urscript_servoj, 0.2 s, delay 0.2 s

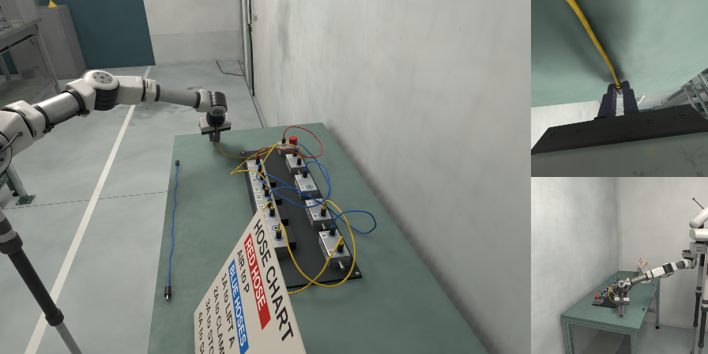R joints -61 94 118 54 106 71 81, 758 524 25, -7 56 -83, -99 -13 -1, 12. Torso joints 687. Base. Camera 683 -739 648, 18 82 -55, 97 -23 -2
servoj([-1.0597, 1.6320, 2.0644, 0.9398, 1.8493, 1.2357, 1.4138])
rq_move(226)
set_torso([0.687])
set_base([0.000, 0.000, 0.0000])

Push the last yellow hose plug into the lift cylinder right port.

servoj([-1.0474, 1.7445, 1.9111, 0.8878, 1.6305, 1.4227, 1.5151])
rq_move(254)
set_base([0.000, 0.000, 0.0001])
